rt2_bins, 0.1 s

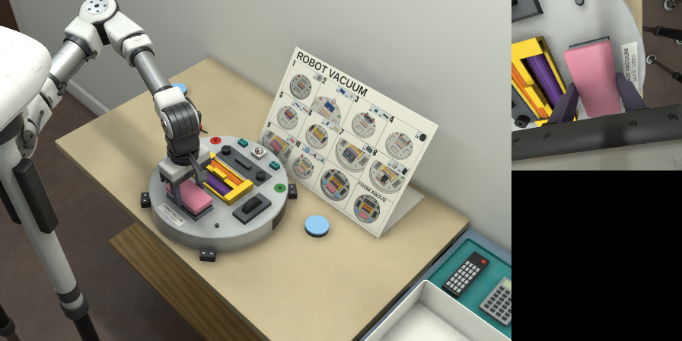R 394 -331 895, 2 2 -100, -91 41 -1, 55. Base. Camera -394 -817 1906, 65 26 -72, 37 -93 0

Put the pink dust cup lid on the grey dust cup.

0 128 128 126 128 129 128 153 128 128 128
